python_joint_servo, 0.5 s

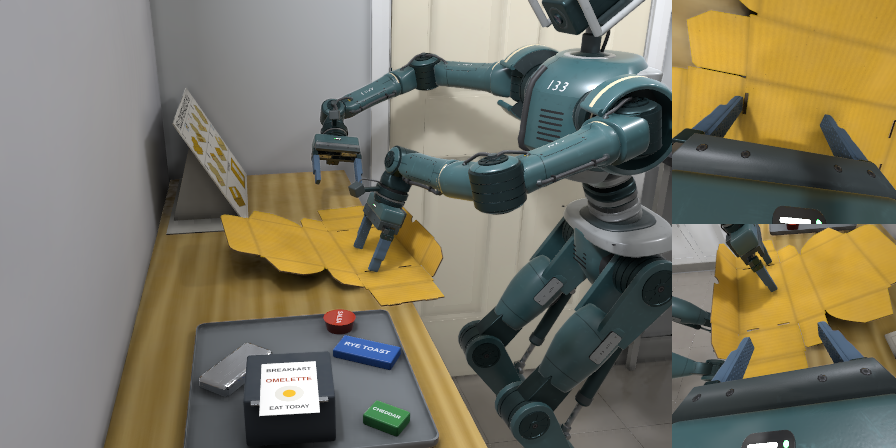R joints 89 55 -105 80 -31 58 -98, 524 -204 901, 6 81 -59, 99 4 16, 90. L joints 79 22 -95 97 -123 80 -96, 503 49 817, 37 3 -93, 8 -100 0, 109. Torso joints 335. Base. Camera 757 1356 1425, -13 -92 -38, -99 15 -1
right.servo_j([1.557, 0.964, -1.836, 1.394, -0.534, 1.015, -1.704])
right.gripper.move(0.090)
left.servo_j([1.383, 0.383, -1.658, 1.694, -2.140, 1.390, -1.672])
left.gripper.move(0.109)
torso.move(0.335)
base.move(0.000, 0.000, 0.000)

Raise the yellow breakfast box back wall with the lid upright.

right.servo_j([1.341, 0.802, -1.742, 1.076, -0.161, 0.907, -1.544])
left.servo_j([1.366, 0.365, -1.681, 1.661, -2.141, 1.383, -1.695])
left.gripper.move(0.110)
